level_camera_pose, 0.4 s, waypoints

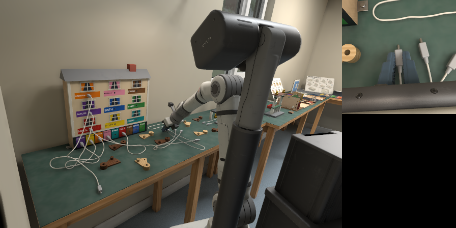R 0 458 1048, -42 76 49, 75 -1 66, 11. Base. Camera 1246, 3 32 95, 100 -9 0
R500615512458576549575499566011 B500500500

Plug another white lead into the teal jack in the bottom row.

R485595492459579546574499567000
